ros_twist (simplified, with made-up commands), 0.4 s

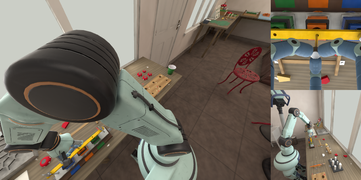R 304 335 157, -2 -4 -100, 50 87 -5, 9, tips 0 -13 132, 10 6 132, -11 6 132. Base. Camera 24 155 725, 44 -45 -78, -72 -70 0

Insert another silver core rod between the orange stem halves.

twist: {linear: {x: 0.000, y: 0.000, z: -0.105}, angular: {x: 0.00, y: 0.00, z: 0.00}}
gripper: {position: 0.000}
thumb: {thumb_x: 0.000, thumb_y: 0.000, thumb_z: 0.000}
index: {index_x: 0.000, index_y: 0.000, index_z: 0.000}
middle: {middle_x: 0.000, middle_y: 0.000, middle_z: 0.000}
cmd_vel: {linear: {x: 0.000, y: 0.000}, angular: {z: 0.000}}
